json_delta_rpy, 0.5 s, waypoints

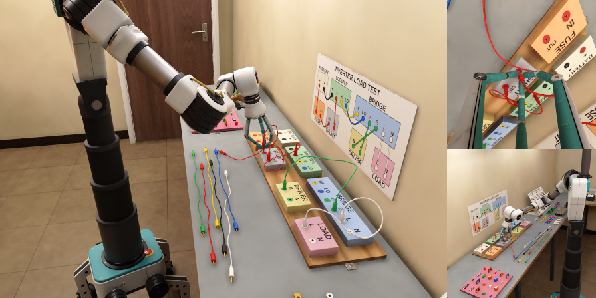R 583 -198 75, 28 -3 -96, 95 -13 28, 8, tips 0 -14 198, 7 5 197, -7 5 197. Base. Camera -107 -1194 703, 40 79 -47, 89 -46 -2

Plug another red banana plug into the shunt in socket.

{"arm": {"position": {"x": 0.4, "y": -1.0, "z": -7.0}, "grip": 0.00, "thumb": {"thumb_x": 0.0, "thumb_y": 4.0, "thumb_z": -1.0}, "index": {"index_x": -10.1, "index_y": -5.0, "index_z": -4.0}, "middle": {"middle_x": 9.8, "middle_y": -5.0, "middle_z": -3.6}}}
